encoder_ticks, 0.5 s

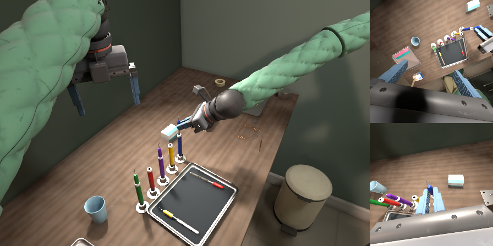R joints 120 3 -113 105 -122 36 -100, 695 348 183, 50 60 -63, 76 -65 -1, 11. L joints 7 119 15 107 124 -100 23, 542 560 426, 0 0 -100, 0 -100 0, 110. Torso joints 487. Camera 66 532 731, 74 -23 -63, -31 -95 -2
3414,2087,767,3243,660,2455,914,11,2132,3400,2214,3270,3462,905,2306,110,487

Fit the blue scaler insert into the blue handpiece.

3378,2084,763,3246,608,2467,938,0,2132,3400,2214,3269,3462,905,2305,110,487
